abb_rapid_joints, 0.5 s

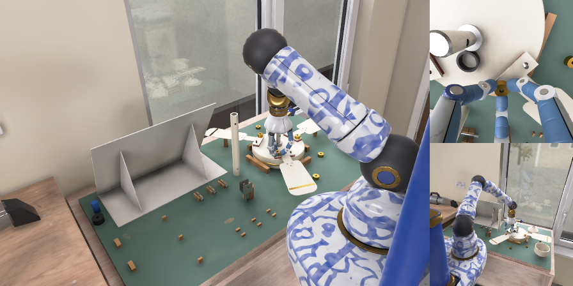R joints -20 54 -54 104 55 53 137, 503 -147 100, 0 0 -100, -96 28 0, 16, tips 0 -15 146, 14 9 147, -13 9 146. Torso joints 570. Base. Camera -174 554 733, 72 -47 -52, -58 -81 -8
MoveAbsJ [-20.1,54.0,-53.7,103.6,55.0,52.6,137.3], vmax, fine, tool0;
g_MoveTo 15.9;
Set_thumb [0.0,-15.5,145.6];
Set_index [14.1,9.0,146.7];
Set_middle [-13.1,8.6,146.2];
Set_torso [569.7];
Set_base [0.0,0.0,0.0];

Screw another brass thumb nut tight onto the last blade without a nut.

MoveAbsJ [-20.0,53.9,-53.6,103.5,54.7,52.6,137.1], vmax, fine, tool0;
g_MoveTo 23.5;
Set_thumb [0.0,-19.4,145.8];
Set_index [18.1,11.0,146.7];
Set_middle [-16.4,10.8,146.6];
Set_base [-0.1,-0.1,0.0];
